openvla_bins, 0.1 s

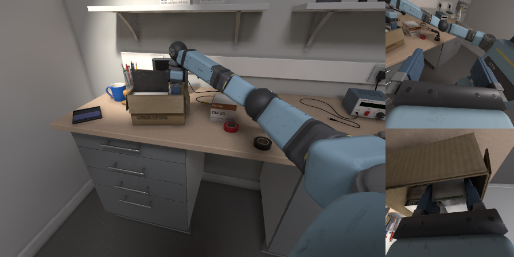R -77 -168 808, -10 84 53, 1 53 -85, 53. L -344 -86 235, 92 -13 37, 39 38 -84, 94. Camera 1411, 0 -85 -53

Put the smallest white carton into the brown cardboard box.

128 138 134 128 128 128 136 128 128 128 128 128 128 255
